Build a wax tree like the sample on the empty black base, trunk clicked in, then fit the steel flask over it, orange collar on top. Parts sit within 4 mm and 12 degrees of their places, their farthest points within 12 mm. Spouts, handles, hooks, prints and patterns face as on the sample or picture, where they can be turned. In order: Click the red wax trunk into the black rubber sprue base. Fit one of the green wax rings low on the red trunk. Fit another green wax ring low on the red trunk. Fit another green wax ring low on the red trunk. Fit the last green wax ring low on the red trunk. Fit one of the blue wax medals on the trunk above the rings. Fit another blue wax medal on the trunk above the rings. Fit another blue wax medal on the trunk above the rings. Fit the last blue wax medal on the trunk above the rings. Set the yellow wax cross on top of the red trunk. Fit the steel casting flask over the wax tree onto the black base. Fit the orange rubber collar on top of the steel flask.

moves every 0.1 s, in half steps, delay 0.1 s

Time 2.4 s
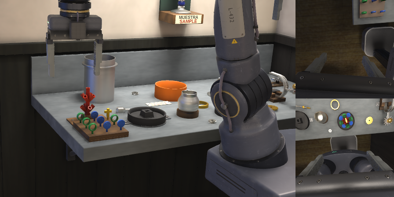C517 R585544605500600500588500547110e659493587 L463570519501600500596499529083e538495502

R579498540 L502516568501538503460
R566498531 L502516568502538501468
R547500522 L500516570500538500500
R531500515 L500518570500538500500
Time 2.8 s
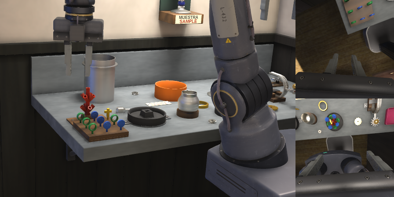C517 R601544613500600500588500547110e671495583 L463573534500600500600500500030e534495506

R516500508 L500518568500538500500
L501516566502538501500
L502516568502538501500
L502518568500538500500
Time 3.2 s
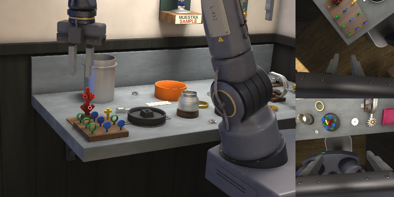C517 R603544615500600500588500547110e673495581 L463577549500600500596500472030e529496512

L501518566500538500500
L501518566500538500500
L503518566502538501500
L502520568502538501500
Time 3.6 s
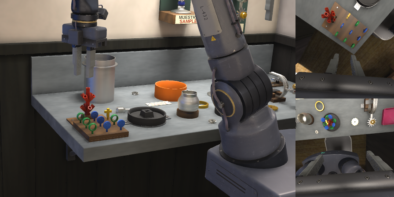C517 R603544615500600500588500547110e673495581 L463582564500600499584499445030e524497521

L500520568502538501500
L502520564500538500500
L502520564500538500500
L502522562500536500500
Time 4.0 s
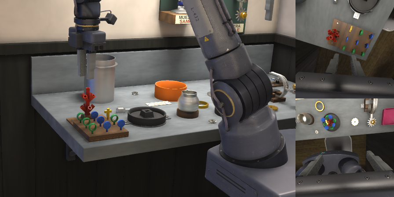C517 R603544615500600500588500547110e673495581 L463587579500600499564499423030e519500530

L502524558502530501500
L502526551502524501500
L500524532
L501522515500504500500
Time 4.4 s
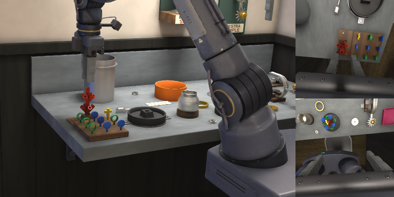C517 R603544615500600500588500547110e673495581 L462592591500600500547500412030e514504538

L501512504
hold
L503498499
hold
hold
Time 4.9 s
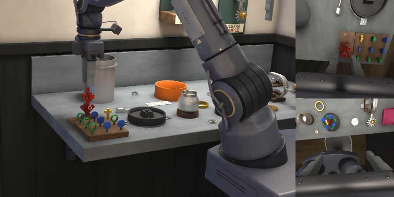C517 R603544615500600500588500547110e673495581 L462595592500600500547500411030e513506541

hold
R503498497
L503496497
hold
R503498499
hold
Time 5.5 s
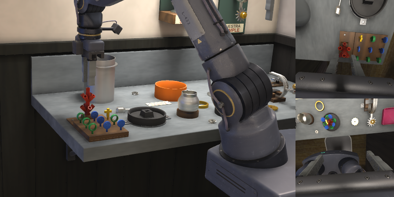C517 R603544614500600500588500547110e674495581 L463595592500600500547500412030e513506540

hold
L501514498
L500528500
L500530500
L503524499
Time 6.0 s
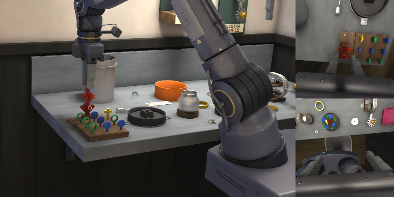C517 R603544615500600500588500547110e674495581 L462598592500600500547500412030e512507541

L503512499
hold
hold
L503498499501500503470
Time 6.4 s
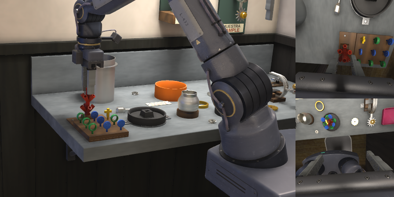C517 R603544615500600500588500547110e674495581 L462601592500600500547500412030e511507542

hold
L501498498500500500500
L501498498
hold
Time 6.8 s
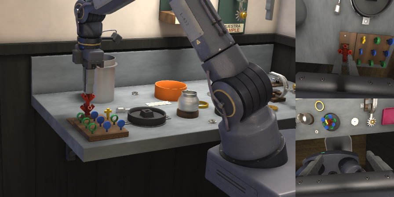C517 R603544615500600500588500547110e674495581 L462601592500600500547500412011e512507542

hold
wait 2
L503482499
L504466499
L516456501
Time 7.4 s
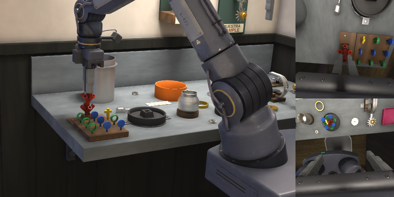C517 R603544615500600500588500547110e674495581 L462600592500600500547500412011e512507542

L535454503
L565460507
L592472510
L604482512
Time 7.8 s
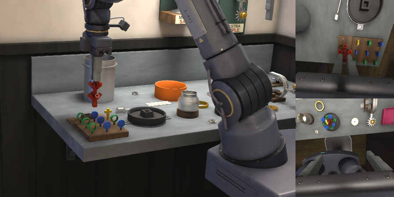C517 R603544615500600500588500547110e674495581 L470591593500600500547500412011e517503538

L604488512
L604492512
L596498509
L583506509
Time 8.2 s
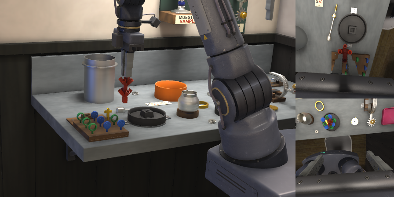C517 R604544615500600500588500547110e674495581 L492588596499600500547500412011e524498532

L565514507
L537520502
L517522499
hold
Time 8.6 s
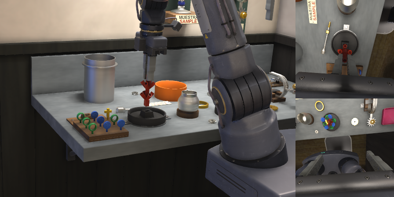C517 R604544615500600500588500547110e673495581 L506591598499600500547500412011e527497531

L501504498
hold
hold
L500502500
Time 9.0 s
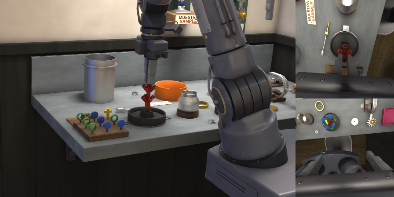C517 R604544615500600500588500547110e674495581 L506593598500600500547500412011e526497532

L500508500
L501514498497500501500
L503520499
L503522499
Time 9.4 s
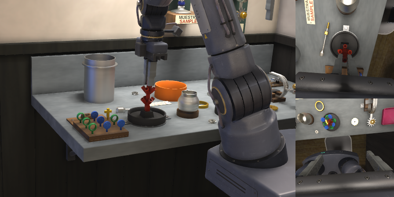C517 R604544615500600500588500547110e674495581 L506595598500600499547499412011e526497533

L501522498
L501520498
L501522498
L501524498e504502514
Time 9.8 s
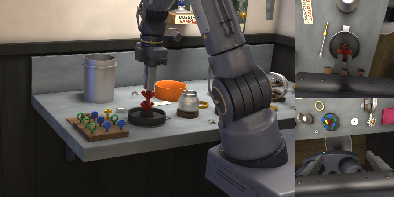C517 R604544614500600500588500547110e674495581 L506598598499600499547499412011e525498535

hold
hold
hold
L501510498
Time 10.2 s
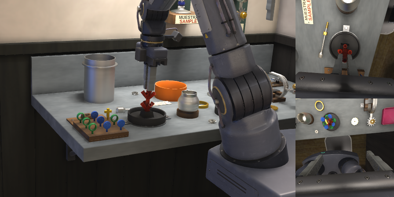C517 R604544614500600500588500547110e674495581 L506598598499600499547500412011e526498536

L501498498
L503496499
L503496499
hold
hold
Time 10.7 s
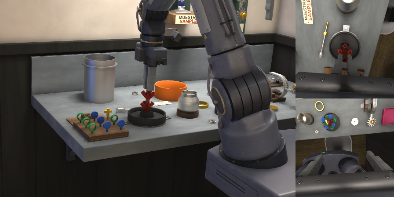C517 R603544615500600500588500547110e673495581 L506598598499600499547499412011e526498535

L503496499500500500510
L503496499500500500509
hold
hold
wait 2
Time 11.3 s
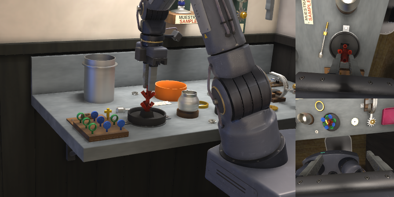C517 R604544615500600500588500547110e674495581 L506598598499600499547499412020e526498535

L501500498
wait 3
L501480498
L496464494
L475470473504500495500
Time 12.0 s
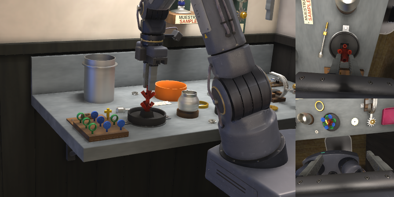C517 R604544615500600500588500547110e674495581 L506597598499600499547499412020e527497535

L451490452506498489500
L435514436506498487500
L433528435509500486500
L438536439509500486500
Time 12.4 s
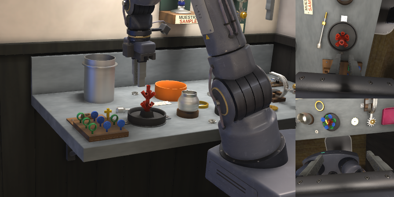C517 R604544614500600500588500547110e674495581 L497594589506600502547499412020e525497527

L442540442508500488500
L455540453506500489500
L466538463505500491500
L482532477
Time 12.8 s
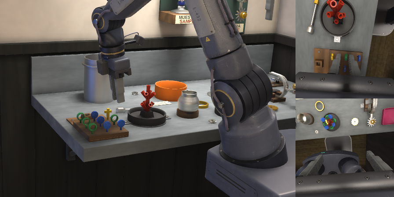C517 R603544615500600500588500547110e674495581 L485603577516598508547500412020e520500527

L496522492
L503512499500500500500
hold
hold
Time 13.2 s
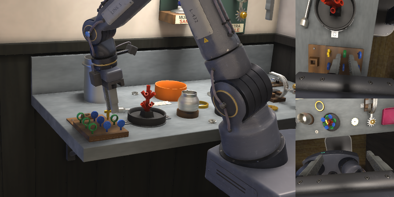C517 R603544615500600500588500547110e674495581 L482609575518598510547500412020e517501528

hold
L504514499
L508528503500500500480
L508530503
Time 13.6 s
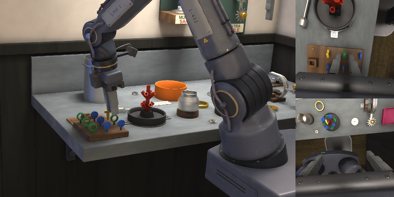C517 R604544614500600500588500547110e674495581 L482611575518598510547500412020e516502529

L508524503
L504512499
hold
hold
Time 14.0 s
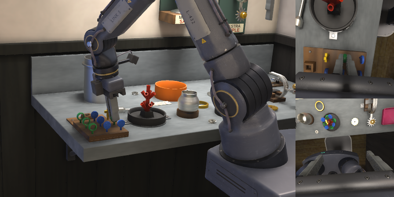C517 R604544615500600500588500547110e674495581 L483615575518598510547500412008e514503531

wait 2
L503486499
L504472501
L508460513492500497500
L513458530485500493500
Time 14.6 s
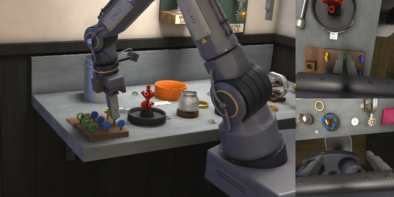C517 R603544615500600500588500547110e674495581 L483612575518598510547500412008e515502530

L521462545477500488500
L526468555470500483500
L527474558468500483500
L530476561468500483500
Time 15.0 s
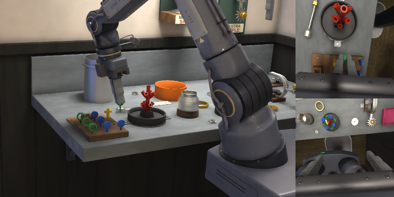C517 R603544615500600500588500547110e674495581 L487604584526596494547482413008e515504539

L530480561470500483500
L530482561470500483500e494552591
L533486558470500483500e497558590
L536492555472500484500e497564583
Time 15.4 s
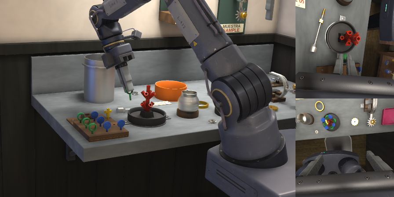C517 R603544615500600500588500547110e674495581 L493600598538588471543456421008e512514558

L533504539475500485500e498558567
L533516522480500489500e498548550
L522520503489500494500e499526523
L514518490497500497500e498508506
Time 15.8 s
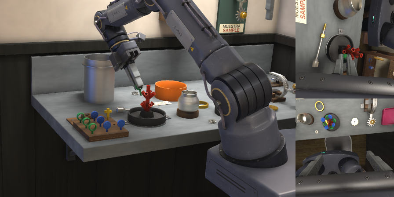C517 R604544615500600500588500547110e674495581 L500600607547576455537437431008e512526572

L506510489
hold
L501500498
hold
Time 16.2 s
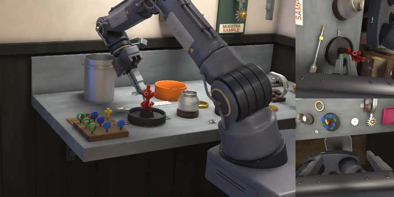C517 R604544615500600500588500547110e674495581 L502603606548575454536436432008e512526573

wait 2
L504502495
L504504493
L506508489
L506512487
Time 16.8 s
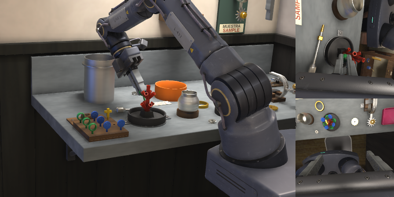C517 R604544615500600500588500547110e674495581 L502604606548575454536436432008e512526572

L506514487
L506512489
L505508491
hold
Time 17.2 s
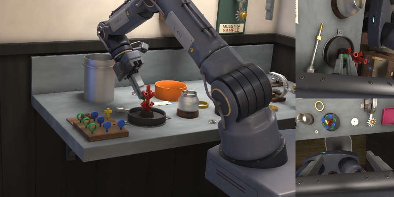C517 R604544615500600500588500547110e674495581 L503606604548575455536436432008e512525572

hold
L504502495498500499510
L503500497498500499506
hold
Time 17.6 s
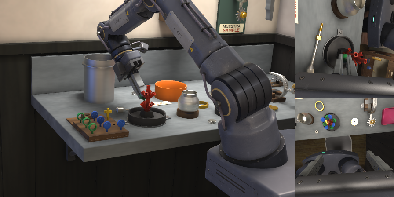C517 R604544615500600500588500547110e674495581 L503606604548575454536436432008e512525572

hold
hold
L500498500
hold
hold
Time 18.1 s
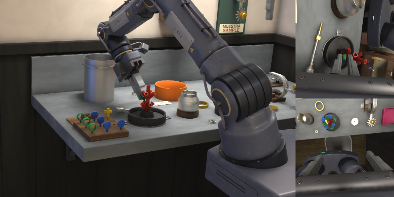C517 R604544615500600500588500547110e674495581 L503606604548575454536435433014e512526572

hold
L492484506
L479470512502500501500
L458472498509500505500
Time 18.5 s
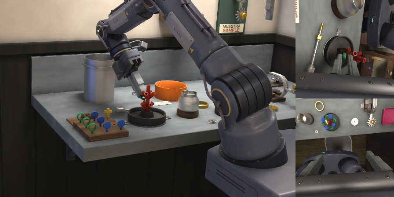C517 R604544615500600500588500547110e674495581 L502604605548575454536436433014e512526572

L440478478518500510500
L432488458526500515500
L429496446530500517500
L428500444530500517500
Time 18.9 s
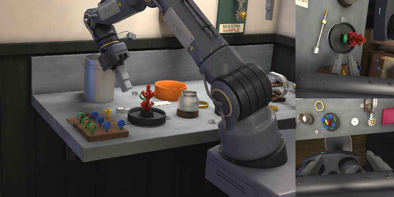C517 R604544615500600500588500547110e674495581 L489601599541585466541450424014e509521565

L430504445530500517500
L432506445532500517500
L435506444532500517500
L435508444530500517500
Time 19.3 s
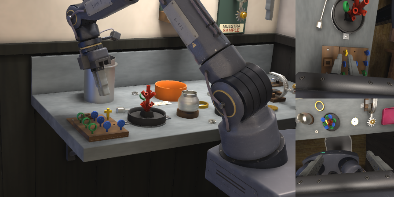C517 R603544615500600500588500547110e674495581 L473602587530595488546474415014e507513549

L438512447528500516500e500484449
L450514455523500514500
L462516464518500510500
L478518478511500506500
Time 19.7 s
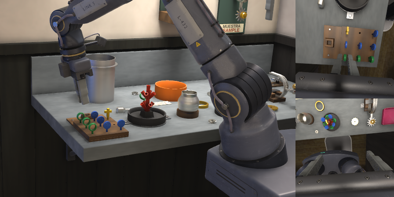C517 R603544614500600500588500547110e674495581 L461605577520598506547496412014e507509537

L493520489
L503512499
hold
hold
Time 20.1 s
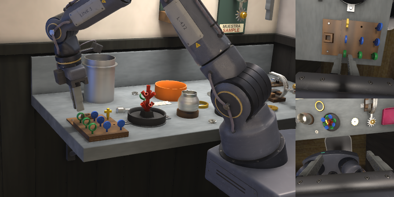C517 R603544615500600500588500547110e674495581 L458609575518598510547500412014e505510535

hold
L504514499
L508528503502500501486
L509530503
L508522503
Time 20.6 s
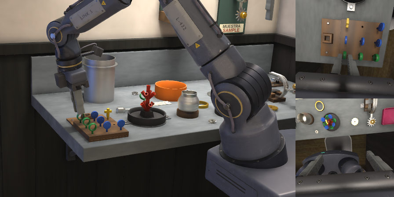C517 R603544615500600500588500547110e674495581 L459612575518598510547500412014e505511536

L506512502
hold
hold
hold
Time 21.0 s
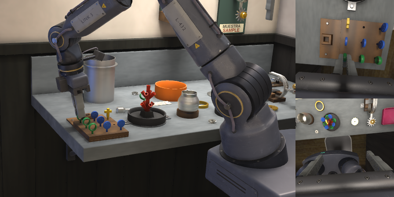C517 R604544614500600500588500547110e674495581 L460614575518598510547501412008e504512536

hold
Le500502513
Le507500528
Le511500537
Le514502541
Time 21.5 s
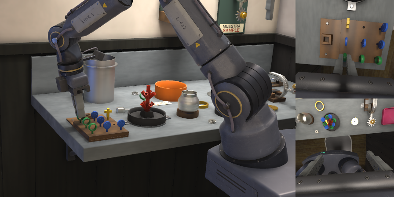C517 R604544614500600500588500547110e674495581 L459614575518598510547501412008e505511538

Le514504541
Le514506541
Le514506545
Le514508545
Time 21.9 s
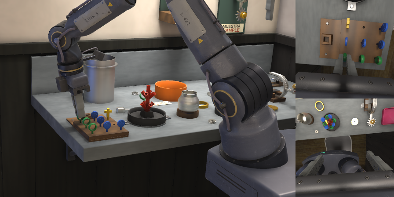C517 R604544614500600500588500547110e674495581 L460614575518598510547501412008e509511546

Le516512548
L504504501
L504490501
L510470501502500501500
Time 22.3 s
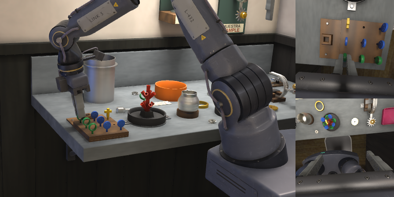C517 R604544615500600500588500547110e674495581 L460614575518598510547500412008e512512554

L524448504509500505500
L545440509518502508500
L568446511525500513500e561436419
L586458514529500514500e566442400
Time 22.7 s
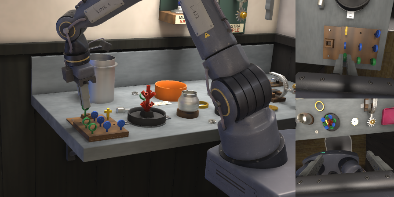C517 R603544615500600500588500547110e674495581 L464605577514598517547508412008e518505546

L594468517533500515500e558454378
L596478516532500517500
L598486516532500517500
L597494518532500517500
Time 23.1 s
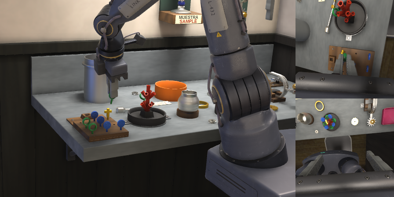C517 R604544615500600500588500547110e674495581 L484598580502592539544534417008e531494520

L595500520530500517500
L587504519529502514500
L568508519522502510500
L547512516515500507500
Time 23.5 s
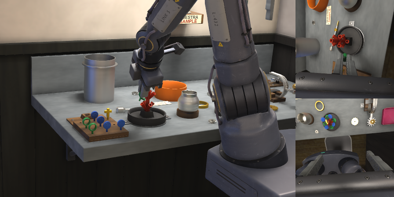C517 R604544614500600500588500547110e673495581 L504598585492580559538558428008e533497498

L529514514509500505500
L513514513506500502500
L502514511502500501500
L501510504
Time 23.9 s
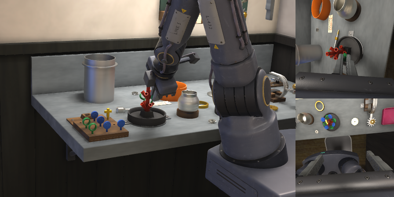C517 R604544615500600500588500547110e674495581 L511601588489575566536565433008e528499498

hold
hold
hold
L501500504
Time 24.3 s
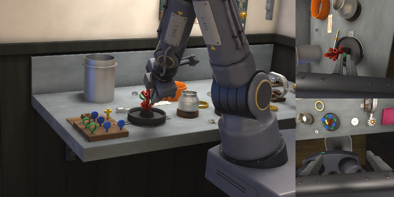C517 R604544614500600500588500547110e674495581 L511602589489575565536564433008e526500499

L499504508
L497508509
L495512509
L494512511
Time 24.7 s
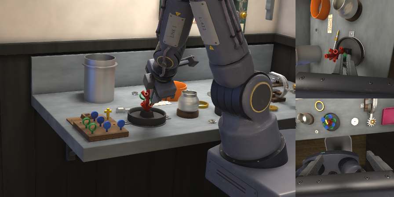C517 R604544614500600500588500547110e674495581 L510603590489575565536564433008e523500501

L495512509
L498506506
hold
hold
